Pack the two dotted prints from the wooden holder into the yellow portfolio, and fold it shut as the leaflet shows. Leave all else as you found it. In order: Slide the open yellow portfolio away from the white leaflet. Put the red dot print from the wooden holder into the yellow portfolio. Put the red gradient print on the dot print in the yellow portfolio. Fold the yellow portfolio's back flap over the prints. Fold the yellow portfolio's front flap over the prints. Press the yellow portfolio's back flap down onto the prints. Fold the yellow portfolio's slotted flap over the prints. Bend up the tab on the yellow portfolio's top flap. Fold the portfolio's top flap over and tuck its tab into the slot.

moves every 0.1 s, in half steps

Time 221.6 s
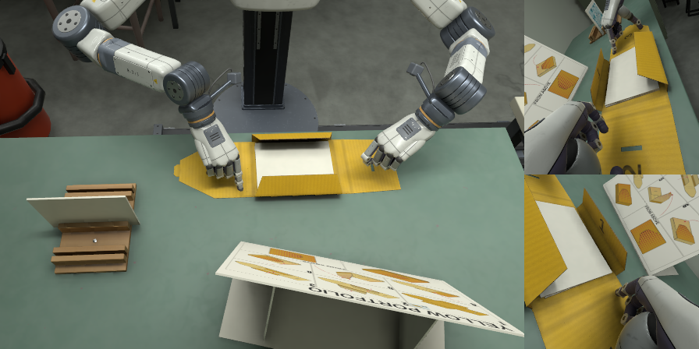C560 R484706373499600500558500419076t515485621i515608623m506544574r490540567l479539560e401669437 L574700376496600498588505547030t516484607i516422607m506456574r490460566l479461560e631676456

L554538485
L535526489
L515514493500500500500
hold
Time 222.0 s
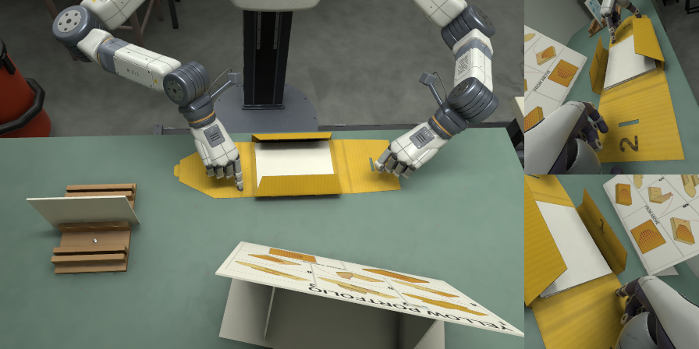C560 R484706373499600500558500419076t515485621i515608623m506544574r490540567l479539560e401669437 L581704375496600497588505547030t516484607i516422607m506456574r490460566l479461560e633676458

L499504494
hold
hold
hold
Ri500500499
hold
hold
hold
hold
hold
hold
Ri500499500
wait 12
Ri501500500
hold
hold
hold
hold
hold
hold
Ri500500499
hold
hold
hold
hold
hold
hold
Ri499500500
hold
hold
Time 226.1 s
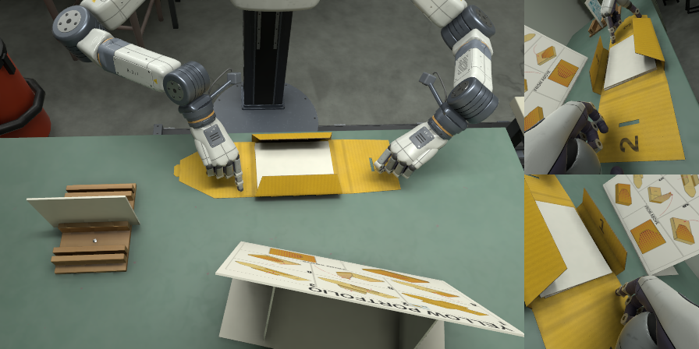C560 R484706373499600500558500419076t515485621i515609622m506544574r490540567l479539560e401669437 L581704375496600497588505547030t516484607i516422607m506456574r490460566l479461560e632676458

hold
Ri500498500
hold
Ri500497501
Ri500498500
Ri500498500
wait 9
L493492493
L483478488
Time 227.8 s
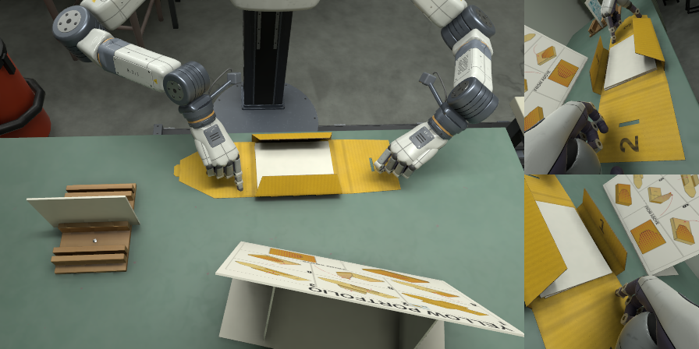C560 R484706373499600500558500419076t515485621i515608623m506544574r490540567l479539560e401669437 L581704375496600497588505547030t516484607i516422607m506456574r490460566l479461560e632676458

L467456483
L452440477502498498500t500501500i500499501
Ri500499500 L430436473502492498500
L409442469504486496500t499503503i499498504
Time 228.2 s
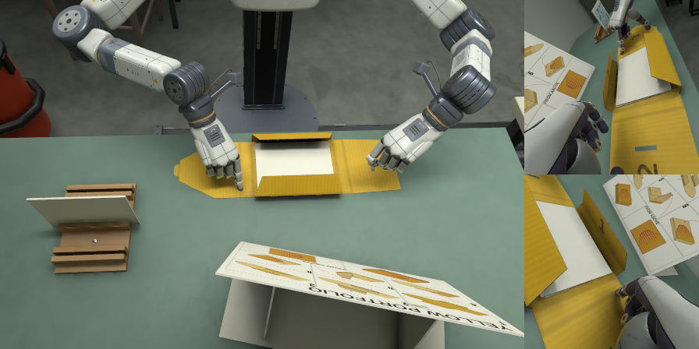C560 R484706373499600500558500419076t515485621i515608623m506544574r490540567l479539560e401669437 L572692372496600498587504549031t516485607i516421608m506456574r490460566l479461560e628673450

L395464468505480494500i499498503e450480437
L387480465505474494500t499503505i499497505
Ri501499500 L383492465507472493500t500502503
L383494467507470493500t500503505i500497505
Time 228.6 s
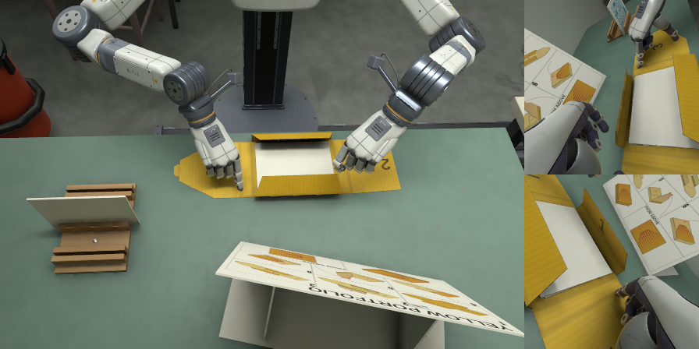C560 R484706373499600500558500419076t515485621i515608623m506544574r490540567l479539560e401669437 L550686367500600501578499562036t515488612i515418614m506456574r490460566l479461560e616670438

L385496467507470493500i500498503
L394500470505472494500t500503504i500498503
L412510476505478494500
L437524484505486494500
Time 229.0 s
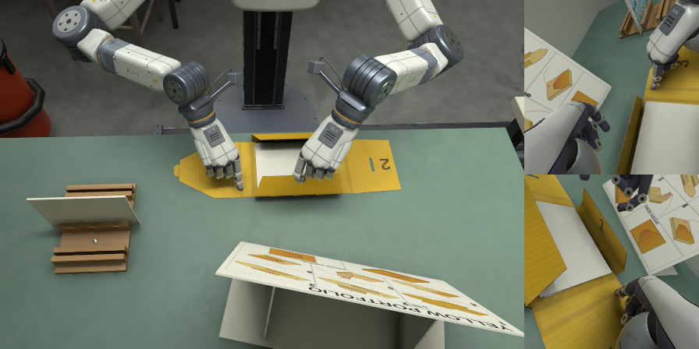C560 R484706373500600500558500418076t515485621i516608623m506544574r490540567l479539560e401669437 L529686362504600505565493576041t515492617i515415618m506456574r490460566l479461560e600667427

L466542497507494495500
Ri500500499 L485554509
L498554520500506500500
L502546526496512504500
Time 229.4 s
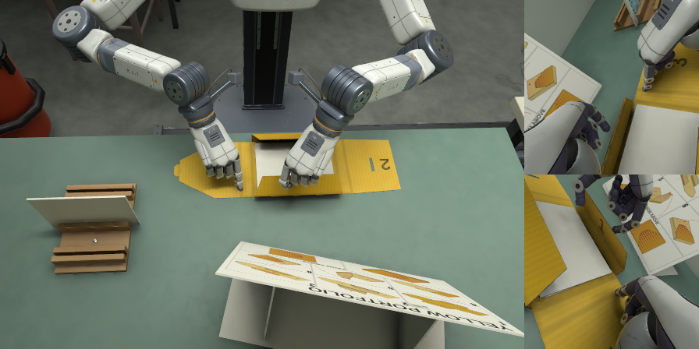C560 R484706373500600500558500418076t515485621i516608623m506544574r490540567l479539560e401669437 L525694364507599508564490577042t515492617i515415618m506456574r490460566l479461560e597671427

L504542524493516507500
L504544518491518509500
Ri499500499 L503538508491518509500
L504530500493518507500
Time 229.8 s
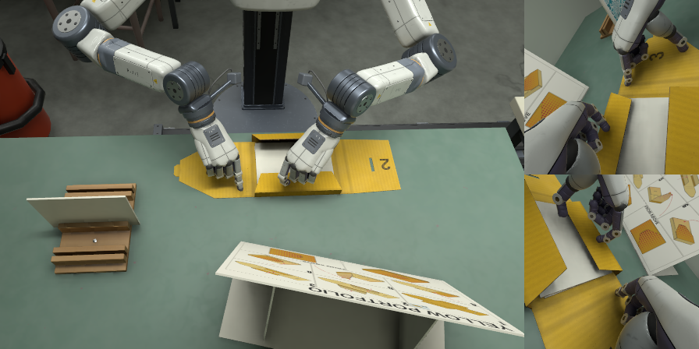C560 R484706373499600500558500419076t515485621i515608623m506544574r490540567l479539560e401669437 L526701368502600501572498569041t515492617i515415618m506456574r490460566l479461560e603677433

L504522496495520510500
L505518494493522509500e519510516
L505516494495520508500e515506511
L503516494497514506500i501500501e509504507
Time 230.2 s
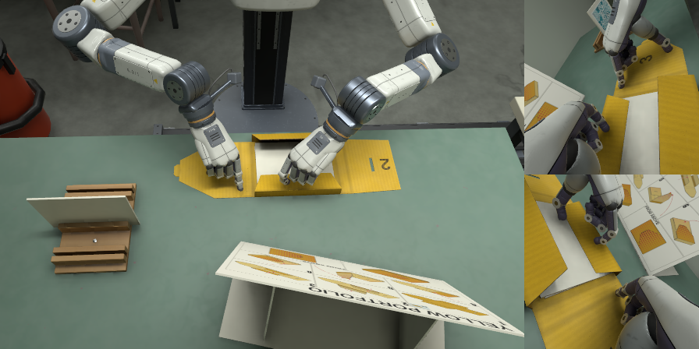C560 R484706373499600500558500419076t514485621i515608623m506544574r490540567l479539560e401669437 L526703368495600495581507558041t515492617i514415617m506456574r490460566l479461560e607679436

hold
Ri500500499
Li501500501
Ri501500500 Li501499501
hold
Li501499501
hold
L501512492502504498500
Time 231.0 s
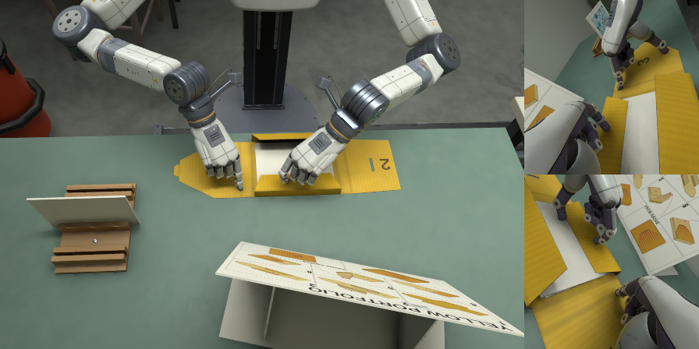C560 R484706373499600500558500418076t514485621i515608623m506544574r490540567l479539560e401669437 L526703368492600494583510556041t515492617i515415618m506456574r490460566l479461560e607680437

L501512490502506498500
L501512486502512500500
L502512480502516500500
L502512474502520500500
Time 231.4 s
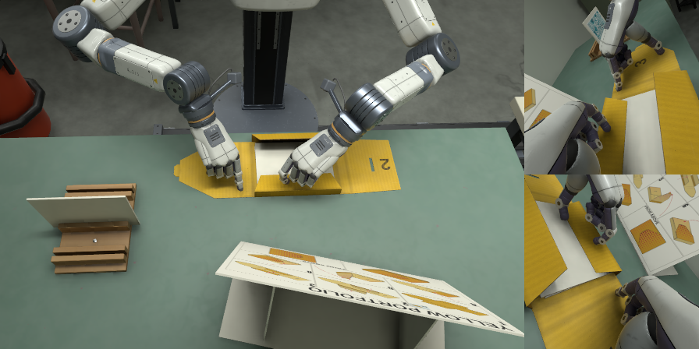C560 R484706373499600500558500418076t514485621i515608623m506544574r490540567l479539560e401669437 L527703367491599494586511549041t516492617i516416618m506456574r490460566l479461560e607679436

L503512472500520500500
L502512476500516502500t499500499i499497500
L502512480502510502500
L502512484502506500500i499500500
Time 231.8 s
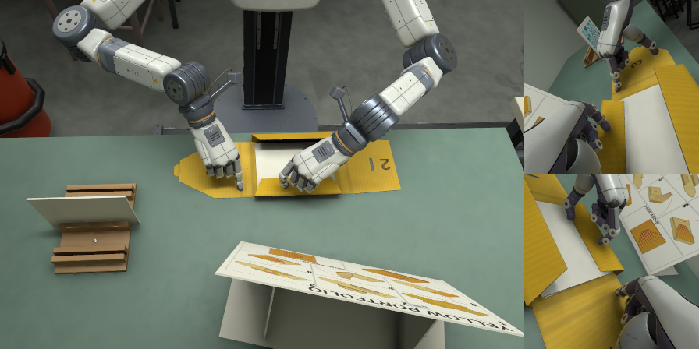C560 R484706373499600500558500418076t514485621i515608623m506544574r490540567l479539560e401669437 L527703364490599495591512540042t518492616i515414618m506456574r490460566l479461560e604679434

Lt496499501i500501500
Lt495499501
hold
Lt494500500
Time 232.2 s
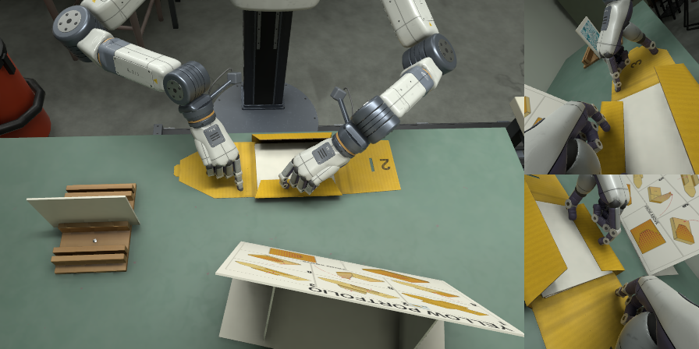C560 R484706373499600500558500418076t514485621i515608623m506544574r490540567l479539560e401669437 L527703364490599496592511539041t518491617i515414618m506456574r490460566l479461560e604678434

Lt494500500
Lt494500500
Lt494500500
hold
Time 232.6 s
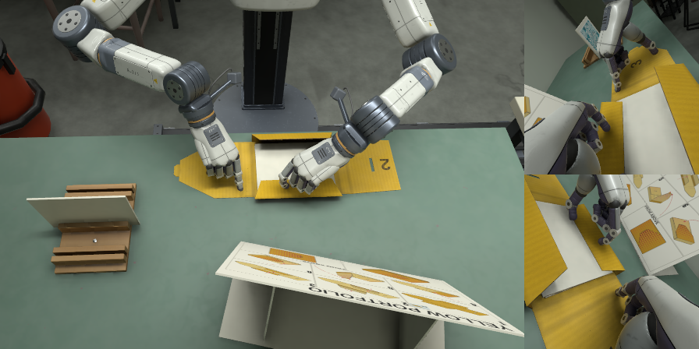C560 R484706373499600500558500418076t515485621i515608623m506544574r490540567l479539560e401669437 L527703364490599496592511539041t516491617i515414618m506456574r490460566l479461560e604678434

Lt494500500
Ri500499500
Ri500499500 L500506498
Ri500499500 L499498506500500498500
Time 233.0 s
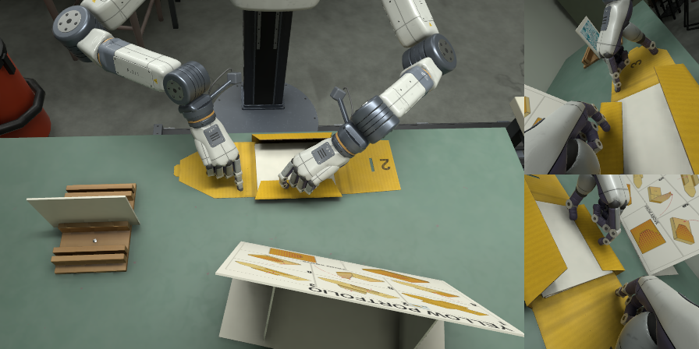C560 R484706373499600500558500418076t515485621i515608623m506544574r490540567l479539560e401669437 L527703364490599496592511539041t514491617i515414618m506456574r490460566l479461560e604678434

L499476514502494496500
L496454516505488494500t499501500
L501442514505484494500t502501500i500501499
L511444511503482494500t504499498i500503496
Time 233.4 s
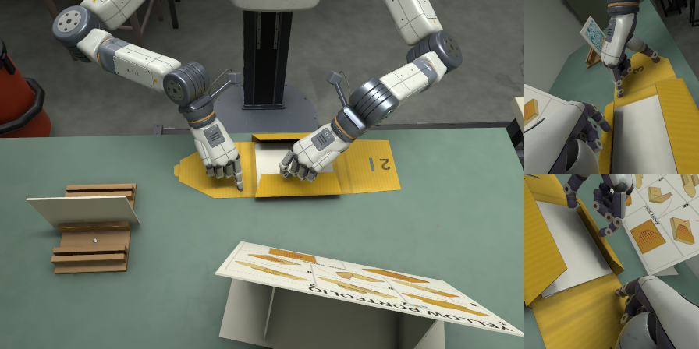C560 R484706373499600500558500419076t515485621i515608623m506544574r490540567l479539560e401669437 L527695368494600497589507545041t512491617i515415618m506456574r490460566l479461560e606675433

L537460508502486496500t503497500i500503500
L566480504502494498500t502499498i500501498
L594496503t501496495i500502497
L606504504502504500500t501491499i501509498m500500498r500500498l500500499
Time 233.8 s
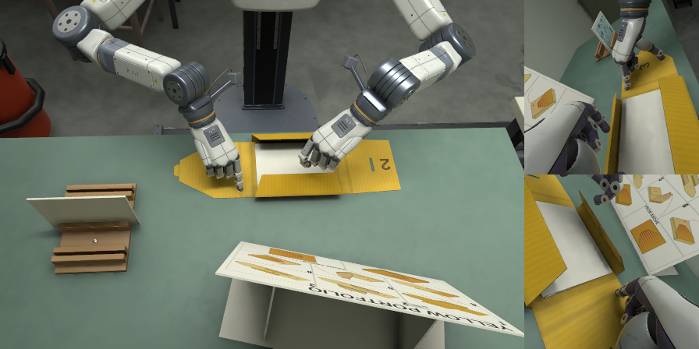C560 R484706373499600500558500419076t515485621i515608623m506544574r490540567l479539560e401669437 L539689370495600497586506551036t515488614i515418615m506456574r490460566l479461560e614672437

L614512507502506498500t500498496i500503493m501500500r499500500l501500500
L614522507502506498500t500499500i500502499m501500500r499500500l501500500
L608538508t501492498i501507499m500500498r500500498l500499498
L604550510t501499498i500499500m499500500r501500500l500500501e553504559
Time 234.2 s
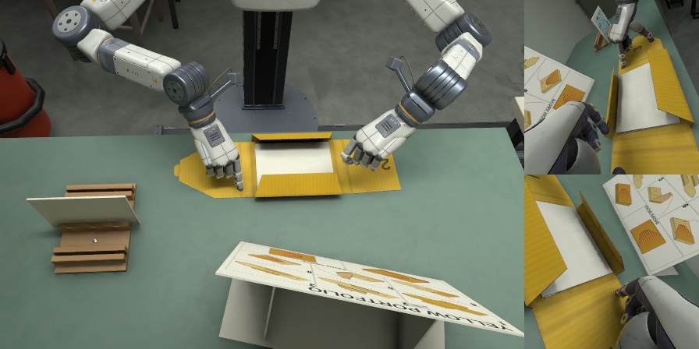C560 R484706373499600500558500419076t515485621i515608623m506544574r490540567l479539560e401669437 L562692373496600497588505548027t515483612i516424612m507456573r490460565l479461559e626672447

L594558509t500495498i501505496m499500499r500500499l500500499e545504557
L582558508t500490498i501510495m500500497r500500497l500500498
L560550506t500505499i500497498m500500501r500500501l500500501
L540536502t500507497l500500502
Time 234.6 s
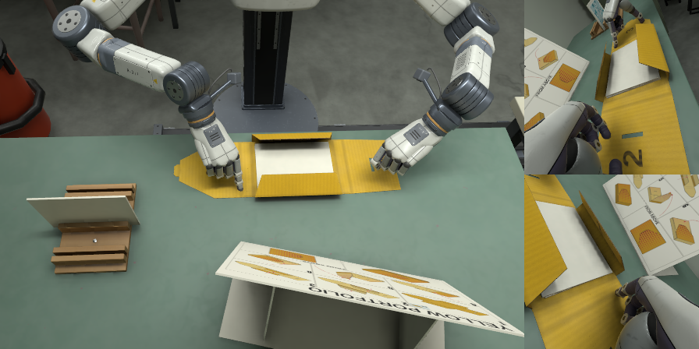C560 R484706373499600500558500419076t515485621i515608623m506544574r490540567l479539560e401669437 L578702375496600498588505548017t516476610i517431608m506456571r490460563l478461558e633674458

L518518498i499491500m500500503r500500502
Lr500500501
hold
hold
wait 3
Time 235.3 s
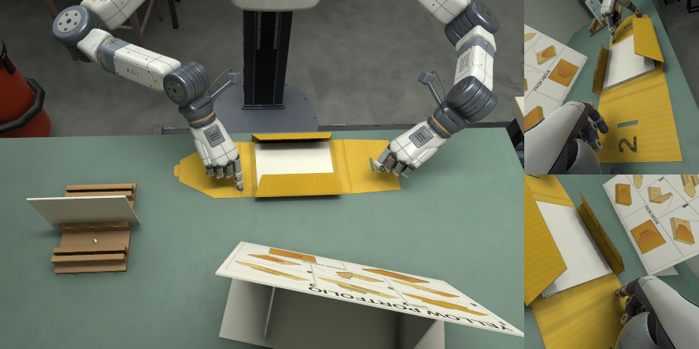C560 R484706373499600500558500419076t515485621i515608623m506544574r490540567l479539560e401669437 L581704376496600498588505548030t516484607i516422608m506456574r490460566l478461560e634674459

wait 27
Ri501500500
hold
hold
hold
hold
hold
hold
hold
hold
Ri500500499
hold
hold
Ri500499500
hold
hold
hold
hold
hold
hold
hold
L499518494
L497532494
L496536496
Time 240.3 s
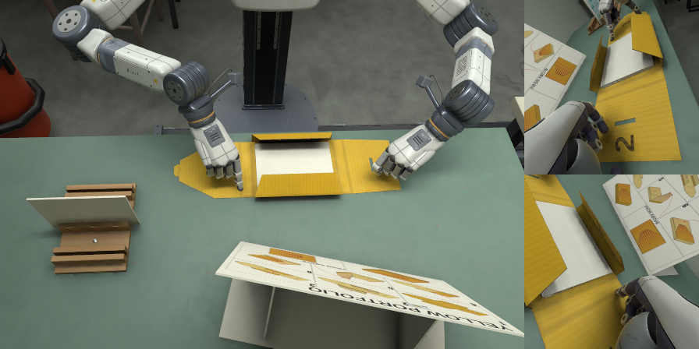C560 R484706373499600500558500418076t515485621i515608623m506544574r490540567l479539560e401669437 L580708376496600498588505548030t516484607i516422608m506456574r490460566l478461560e634675459

L496526496
L492516495
L487510493
L484510494
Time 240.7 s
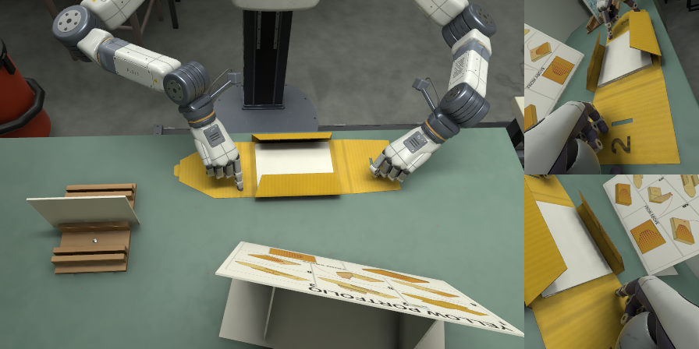C560 R484706373499600500558500418076t515485621i515608623m506544574r490540567l479539560e401669437 L579709375496600497588505548030t515484607i516422608m506456574r490460566l478461560e633676459

Ri499500500 L484510494
L486510495t501500500
L488510495
Ri500499500 L488510495
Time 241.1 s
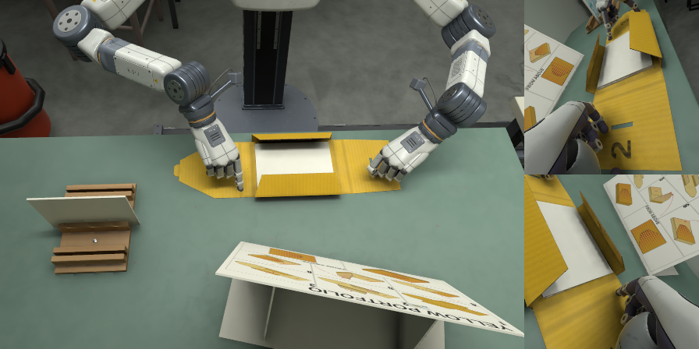C560 R484706373499600500558500419076t514485621i514609622m506544574r490540567l479539560e401669437 L578709375497600497588504548031t514485607i516422608m506456574r490460566l478461560e633676458

Ri501498500 Lt503499500
Ri501498500 L490502495
Ri501498500 L490490495
L488476495
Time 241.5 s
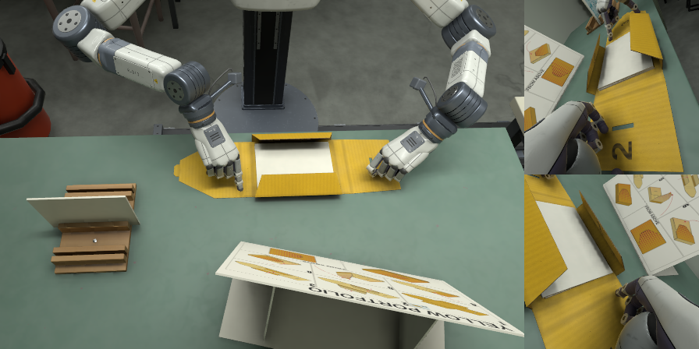C560 R484706373499600500558500419076t514484621i515608623m506544574r490540567l479539560e401669437 L578708375496600498588504548032t515486608i516422608m506456574r490460566l478461560e633676458

L486464495t503497499
Ri501499500 L484460496t504497498
L480460494t504496498
Ri501499500 L476462496
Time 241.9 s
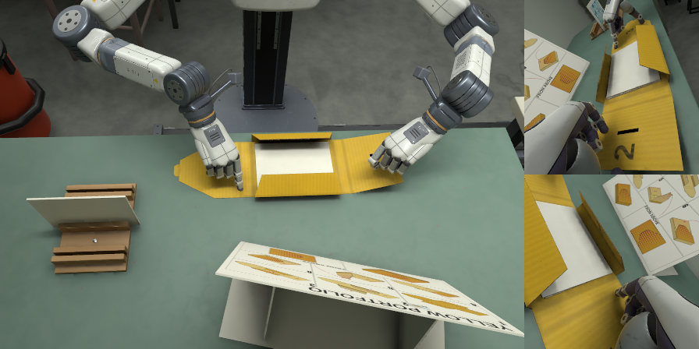C560 R484706373499600499558500418076t514484621i515607623m506544574r490540567l479539560e400669437 L576699375496600497588504548031t515485608i516422608m506456574r490460566l478461560e633673456

Ri501499500 L474464496t504496498
L474472496
L476482494t503497498
L482494494
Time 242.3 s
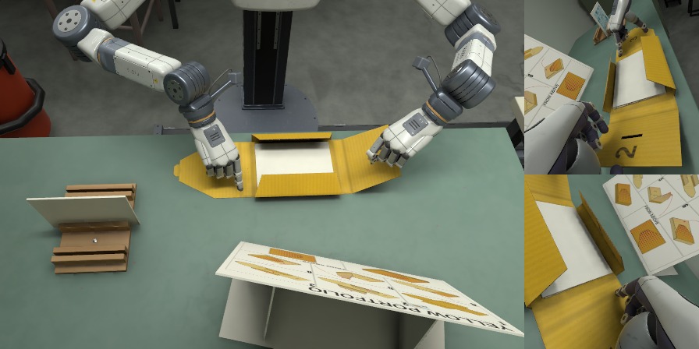C560 R484706373499600499558500418076t514484621i515608623m506544574r490540567l479539560e400669437 L573693375496600497588505548028t517483606i516422608m506456574r490460566l478461560e632671454

hold
Ri501500500 Lt502499499
Lt502500499
hold
L494510495500502502500t502501500
L502510496497500506500
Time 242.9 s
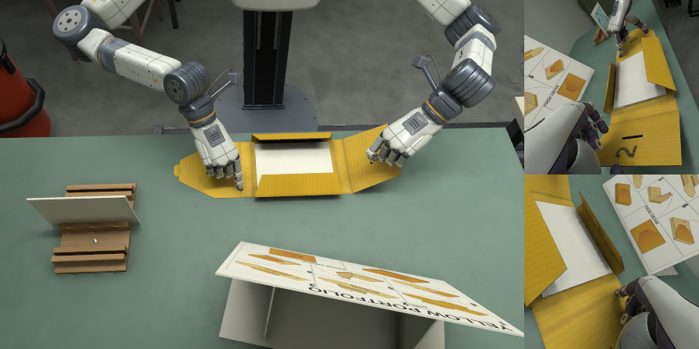C560 R484706373499600500558500418076t514484621i515608623m506544574r490540567l479539560e401669437 L573692375496600497588505547028t517483606i516422608m506456574r490460566l478461560e631671453

L512514497495500512500t501501500
Rt504508502 L524522498493500515500
L532534497490500519500t499501500
L532550497490498521500t498501500
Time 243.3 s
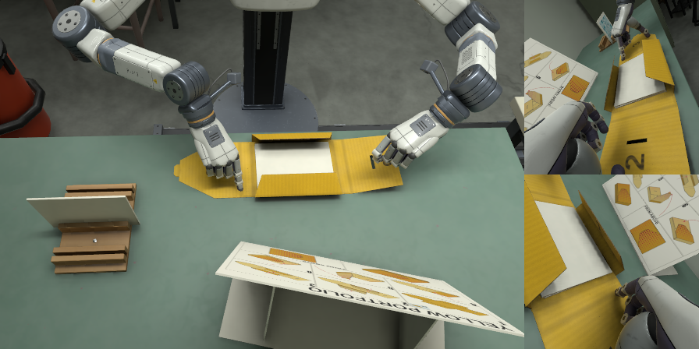C560 R484706373500600500558500418076t515485621i516608623m506544574r490540567l479539560e401669437 L577696375486599492587516546029t518483607i516422608m506456574r490460566l478461560e634674459

Ri500500499 L520556498490500519500e512526541
L506554497493500515500e505524531
L490540495495500510500
L474524494497500508500
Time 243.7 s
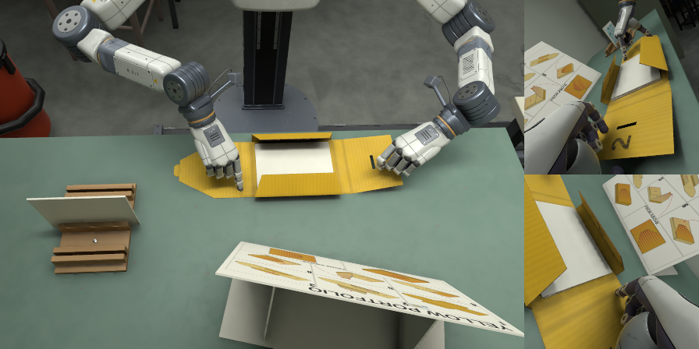C560 R484706373499600500558500418076t515484621i515608623m506544574r490540567l479539560e401669437 L579705375475596487585528545030t516484607i516422608m506456574r490460566l478461560e635679466

L465502493498498504500
L465484493500494500500
L467464491502490496500
Ri500500499 L465446489507488493500
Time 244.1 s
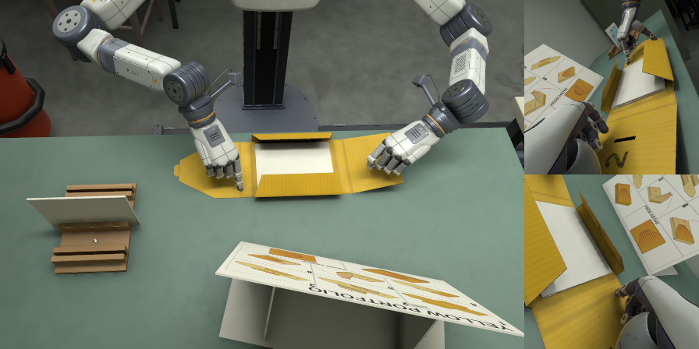C560 R484706373499600500558500418076t515485621i515608623m506544574r490540567l479539560e401669437 L572702375475596485583529548030t516484607i516422608m506456574r490460566l478461560e635680464

L459434488507488489500
L453432489509494487500
L445440491509498489500
L437448490507500491500
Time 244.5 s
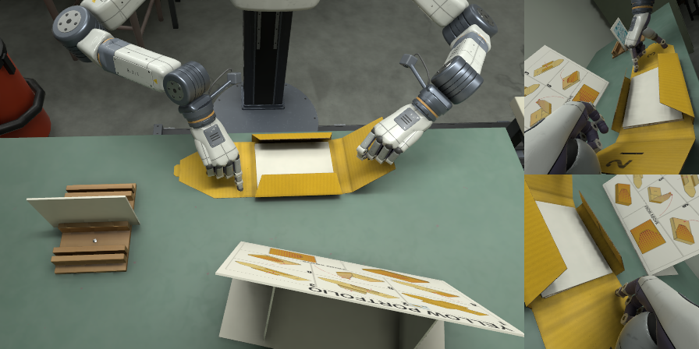C560 R484706373499600500558500418076t515484621i515608623m506544574r490540567l479539560e401669437 L564689374483598489582520554030t516484607i516422608m506456574r490460566l478461560e632674455

L429458491505500492500
L425468491
L421480490502500496500
L417492490502500496500
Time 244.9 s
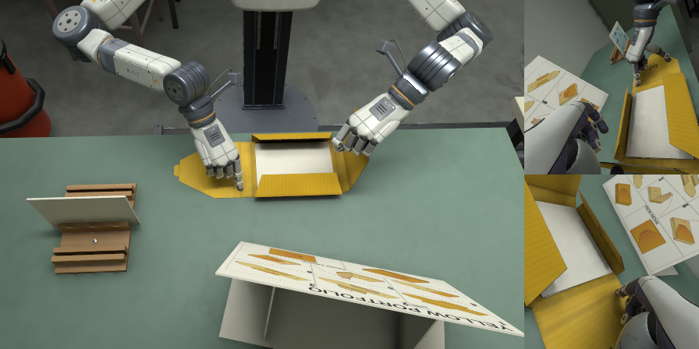C560 R484706373499600500558500418076t515485621i515608623m506544574r490540567l479539560e401669437 L549681373487599491583516554030t516484607i516422608m506456574r490460566l478461560e624671445

L417506490
L419522488e457504466
L423534489
L429548489
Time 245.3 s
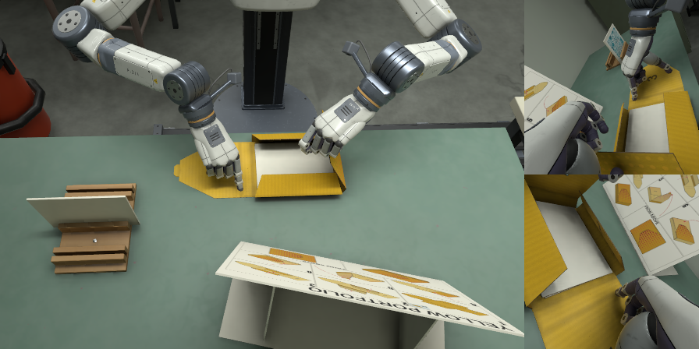C560 R484706373499600500558500418076t515485621i515608623m506544574r490540567l479539560e401669437 L533683372489599491583514554031t515485607i516422608m506456575r490460566l478461560e615672437

L437558490500500504500
L446562493497500506500
L462560494497498506500
L486550495t501500500
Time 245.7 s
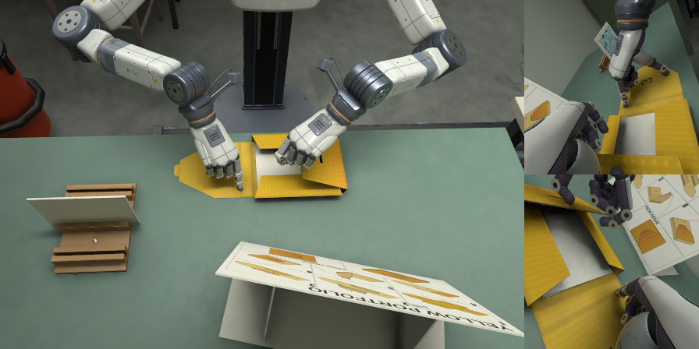C560 R484706373499600500558500418076t515485621i515608623m506544574r490540567l479539560e401669437 L523694372486599490582517554030t516484607i516422608m506456574r490460566l478461560e609678437

L513536493500496502500t501500500
L539526494502490498500
L553518495504488496500
L559516496505488494500
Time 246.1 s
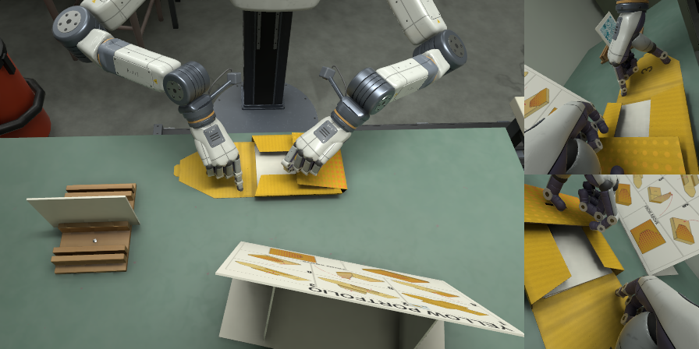C560 R484706373499600500558500418076t515485621i515608623m506544574r490540567l479539560e401669437 L529699372487599490579516559030t516484607i516422608m506456574r490460566l478461560e613680440

L557514495505490494500
L555514495505490494500
L553512497
L551512497
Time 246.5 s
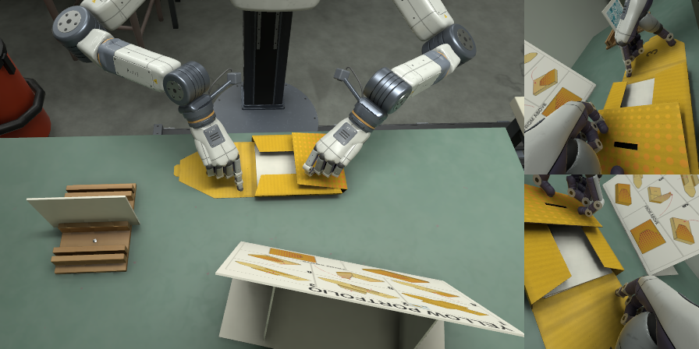C560 R484706373500600500558500418076t515485621i515608623m506544574r490540567l479539560e401669437 L540701372490599492576513564030t516484607i516422608m506456574r490460566l478461560e619679445

L549512497
L544512498500506500500
L538512500498510504500
L524512498495508508500
